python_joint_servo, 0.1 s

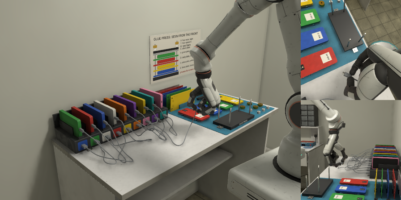R joints 4 18 113 -27 53 130, 606 -67 84, 50 26 -83, -57 -62 -54, 0, tips 24 53 154, 26 81 156, 9 64 89, -14 60 80, -31 59 72. Torso joints 518. Base. Camera -288 748 572, 79 -51 -34, -55 -84 -2
arm.servo_j([0.073, 0.317, 1.979, -0.474, 0.922, 2.265])
arm.gripper.move(0.000)
arm.move_thumb(0.024, 0.053, 0.154)
arm.move_index(0.026, 0.081, 0.156)
arm.move_middle(0.009, 0.064, 0.089)
arm.move_ring(-0.014, 0.060, 0.080)
arm.move_little(-0.031, 0.059, 0.072)
torso.move(0.518)
base.move(0.000, 0.000, 0.000)

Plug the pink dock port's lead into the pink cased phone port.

arm.servo_j([0.119, 0.288, 2.003, -0.290, 0.812, 2.053])
arm.move_thumb(0.026, 0.061, 0.151)
arm.move_index(0.027, 0.074, 0.152)
arm.move_middle(0.009, 0.063, 0.090)
arm.move_ring(-0.015, 0.060, 0.080)
arm.move_little(-0.030, 0.059, 0.072)
